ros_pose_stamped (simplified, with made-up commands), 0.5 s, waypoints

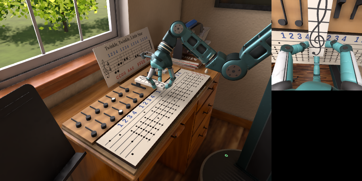R 367 -379 85, 0 -1 -100, -99 12 0, 47, tips 0 -32 152, 29 17 152, -27 15 151. Base. Camera 873 187 528, -46 -71 -53, -83 56 -3
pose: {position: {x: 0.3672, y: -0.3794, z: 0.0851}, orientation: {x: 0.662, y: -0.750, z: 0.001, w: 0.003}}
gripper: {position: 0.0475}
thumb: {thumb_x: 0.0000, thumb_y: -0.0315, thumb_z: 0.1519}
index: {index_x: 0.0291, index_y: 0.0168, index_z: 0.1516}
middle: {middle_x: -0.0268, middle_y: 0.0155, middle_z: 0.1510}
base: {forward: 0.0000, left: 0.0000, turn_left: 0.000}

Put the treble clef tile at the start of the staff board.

pose: {position: {x: 0.5210, y: -0.2695, z: 0.0846}, orientation: {x: 0.662, y: -0.749, z: 0.002, w: 0.002}}
gripper: {position: 0.0327}
thumb: {thumb_x: 0.0000, thumb_y: -0.0076, thumb_z: 0.1415}
index: {index_x: 0.0011, index_y: -0.0022, index_z: 0.1366}
middle: {middle_x: -0.0005, middle_y: -0.0001, middle_z: 0.1375}
base: {forward: 0.0001, left: 0.0000, turn_left: 0.000}
